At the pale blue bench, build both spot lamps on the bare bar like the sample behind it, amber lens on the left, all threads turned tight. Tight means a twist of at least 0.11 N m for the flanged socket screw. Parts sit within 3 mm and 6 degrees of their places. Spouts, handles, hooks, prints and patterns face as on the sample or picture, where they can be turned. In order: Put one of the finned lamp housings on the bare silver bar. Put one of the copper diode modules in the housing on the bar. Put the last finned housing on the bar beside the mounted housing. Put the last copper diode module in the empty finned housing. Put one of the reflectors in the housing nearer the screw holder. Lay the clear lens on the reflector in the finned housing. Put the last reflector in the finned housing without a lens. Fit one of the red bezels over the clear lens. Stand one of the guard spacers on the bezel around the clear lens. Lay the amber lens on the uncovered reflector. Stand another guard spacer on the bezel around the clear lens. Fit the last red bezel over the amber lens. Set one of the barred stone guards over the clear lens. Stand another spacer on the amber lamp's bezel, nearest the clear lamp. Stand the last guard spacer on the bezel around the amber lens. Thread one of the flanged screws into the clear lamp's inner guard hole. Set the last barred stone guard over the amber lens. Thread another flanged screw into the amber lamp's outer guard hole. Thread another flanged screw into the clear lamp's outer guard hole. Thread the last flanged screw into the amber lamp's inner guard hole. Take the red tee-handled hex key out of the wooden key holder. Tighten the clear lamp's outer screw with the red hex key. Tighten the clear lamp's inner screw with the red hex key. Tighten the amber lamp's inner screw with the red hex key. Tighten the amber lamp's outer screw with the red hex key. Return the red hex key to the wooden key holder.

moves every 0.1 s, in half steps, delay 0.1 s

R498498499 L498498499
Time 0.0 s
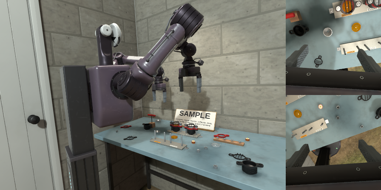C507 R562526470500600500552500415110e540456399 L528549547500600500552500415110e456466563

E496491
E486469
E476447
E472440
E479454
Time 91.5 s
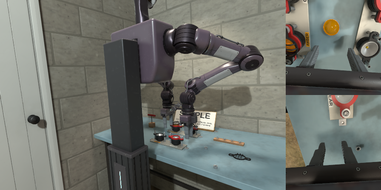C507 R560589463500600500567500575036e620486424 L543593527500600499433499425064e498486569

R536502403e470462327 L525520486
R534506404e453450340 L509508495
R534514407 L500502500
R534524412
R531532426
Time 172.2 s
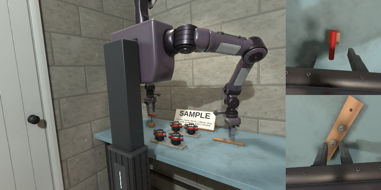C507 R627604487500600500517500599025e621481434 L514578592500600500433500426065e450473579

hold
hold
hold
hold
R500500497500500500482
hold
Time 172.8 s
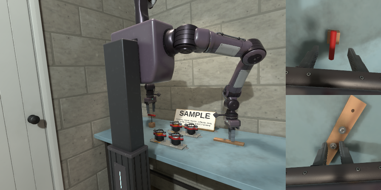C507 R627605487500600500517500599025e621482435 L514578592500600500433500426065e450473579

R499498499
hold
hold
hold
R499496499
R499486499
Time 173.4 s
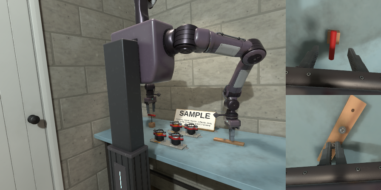C507 R627605487500600500517500599008e621482435 L514578592500600500433500426065e450473579

R499474499500498500500
R493462498500490500500
R485458498500478500500
R470466497500458500500
R455478498500438500500
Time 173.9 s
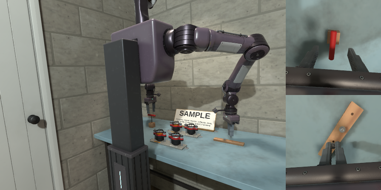C507 R624596487500600500499500600008e623476431 L514578592500600500433500426065e450473579

R444482497500422500500e501490501
R438482497500412500500e500496506
R435484497500408500500e500500500
R435484497500406500500e500502506
R437484495500406500500e501492516
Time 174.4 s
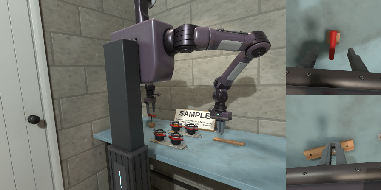C507 R608592486501600500426500567008e623475431 L514579592500600500433500426065e450473579

R435482497500406500500e501494516
R436482498500406500500e499502514
R435484497499406501500e500496524
R435482497499406501500
R437482495500406500500e499502523
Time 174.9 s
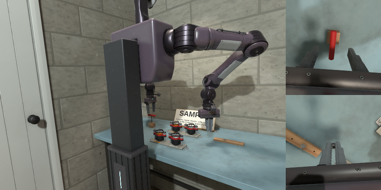C507 R590587486500600500401500483008e623473437 L514578592500600500433500426065e450473579

R438482497501406501500e495508524
R435484497501406501500
R435484497500406500500
R435484497500406500500
R438486497500406500500
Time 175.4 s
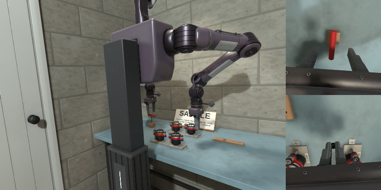C507 R572583486500600501453501412008e621472447 L514578592500600500433500426065e450473579

R437490495500408500500
R437494495500408500500e477492570
R439498496500410500500
R446498497499420501500
R456498496499436501500
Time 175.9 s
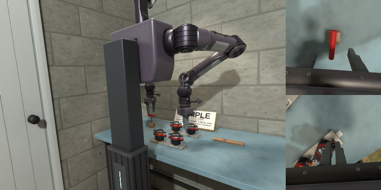C507 R556582485500600500535500406008e615471465 L514579592500600500433500426065e450473579

R472500496500458500500
R485500495500478500500
R494500497501492501500
hold
R500500497500500500500
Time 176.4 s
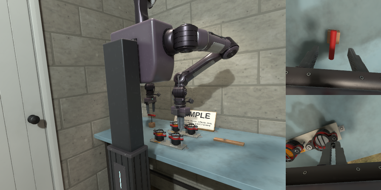C507 R552582485499600500554500416008e612471469 L514579592500600500433500426065e450473579

hold
hold
R500498497
hold
R502506496
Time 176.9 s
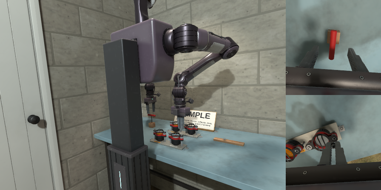C507 R551582485500600500555500416008e612471469 L514579592500600500433500426065e450473579

R502518496
R502526496501500499500
R500526497
R500524497
R500522497
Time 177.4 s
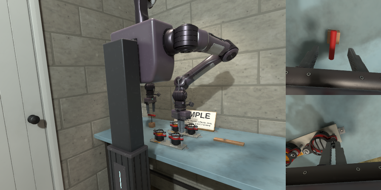C507 R552588485500600500554500416008e611476470 L514579592500600500433500426065e450473579

R501516499
R499510499
hold
hold
R499500499
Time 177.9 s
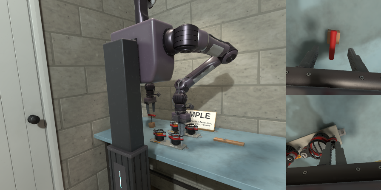C507 R552591485500600500554500416008e611477470 L514578592500600500433500426065e450473579

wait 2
R499500499500546500500
R499500499500592500500
R499500499501610501500
R499500499501612501500
R499500501501612501500
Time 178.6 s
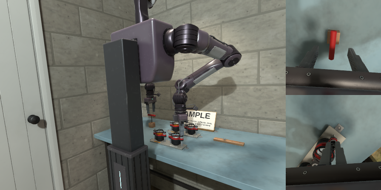C507 R552591484500600500493500400008e612482465 L514578592500600500433500426065e450473579

R499500501501610499500
R499500501501612499500
R500500503503612500500
R500500503503612500500e501524475
R501500504501612499500
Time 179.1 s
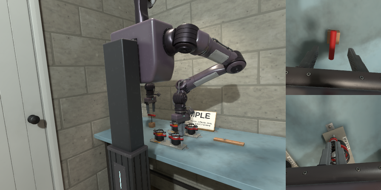C507 R552591484500600499406500466008e613492455 L514578592500600500433500426065e450473579

R501500504501612499500
R501500504501612499500
R504500504503612500500
R504500504503610500500
R504500504503610497500
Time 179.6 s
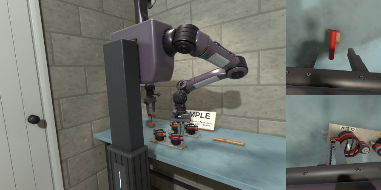C507 R551591484499600499423500564008e612499448 L513578592500600500433500425065e450473579

R506500503502612496500e494518484
R506500503500612497500
R507500502501612499500e500502494
R507500502501612499500
R506500500501612499500e501498499
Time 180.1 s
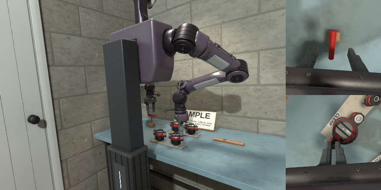C507 R551591484499600499506501600008e611502445 L513579592500600500433500426065e450473579

R507500499500612497500e501496501
R507500499500610497500e499500499
R506500497500610497500e500498500
R506500497501612499500e499502496
R506500497500612500500e501496501
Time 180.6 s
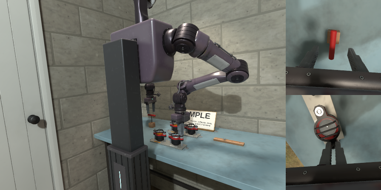C507 R551591485499600500593501536008e611503444 L514579592500600500433500426065e450473579

R504500496499612499500
R504500496499610499500e495510491
R502500496501602499500
R502500496501564499500
R502500496500522500500
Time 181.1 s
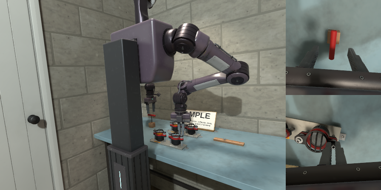C507 R552591485500600501586500449008e610505442 L514579592500600500433500426065e450473579

hold
hold
R500500497500496500512
R500498497500484500500
R500498497500448500500
R500498497500410500500e509480522
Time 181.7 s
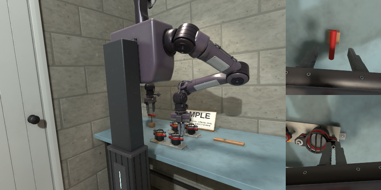C507 R552591485500600500590501456008e611504442 L514579592500600500433500425065e450473579

R502498496500394500500
R500498497500392500500
R500498497500392500500
R499498499500390500500e507474526
R499498499500390500500
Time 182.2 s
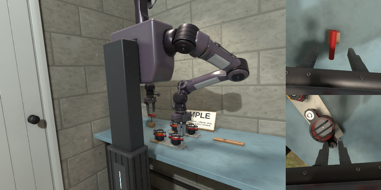C507 R552591485500600500585500552020e613498448 L514578592500600500433500426065e450473579

R499500499500392500500
R500500497500392500500e506474524
R500498497500392500500
R500498497500390500500
R500500497501390501500
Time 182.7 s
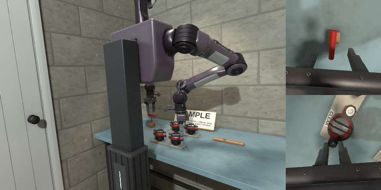C507 R552591485500600499499501600020e613492455 L514579592500600500433500426065e450473579

R500500497501392501500e502468526
R500498497500392500500
R500498497500390500500
R500500497500390500500
R500500497500392500500
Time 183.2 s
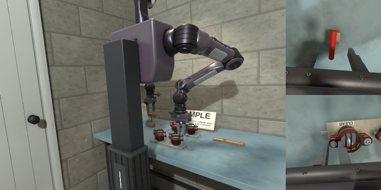C507 R552591485500600499413500549020e613484463 L514579592500600500433500426065e450473579

R499498499500392500500e498484515
R499498499501392501500e500490506
R500500497501392501500e500496500
R502500496500390500500e502502496
R500498497500390500500e500498500
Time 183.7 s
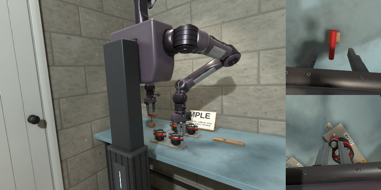C507 R552591485500600500413500451020e612482465 L514579592500600500433500426065e450473579

R499498499500392500500e500496503
R499500499500392500500e501490507
R500500497500390500500e501498499
R501498499500390500500
R500500497500392500500
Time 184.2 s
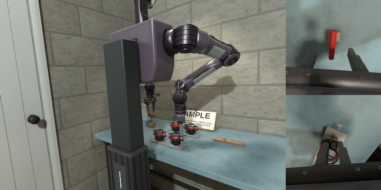C507 R552591485500600500499500400020e612480467 L514579592500600500433500425065e450473579

R500500497500400500500
R500498497500438500500
R500498497500478500500
hold
R500500497
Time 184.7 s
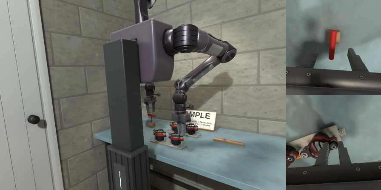C507 R552591485500600500555500416020e610476471 L513579592500600500433500426065e450473579

hold
hold
hold
R500500497
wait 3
R500500497501504501487
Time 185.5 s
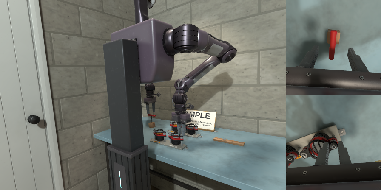C507 R552591485500600500554500416020e610476471 L514579592500600500433500425065e450473579

R500500497501514501500
R499498496500552500500
R500498497500590500500
R503500497500606500500
R501500499501608499500
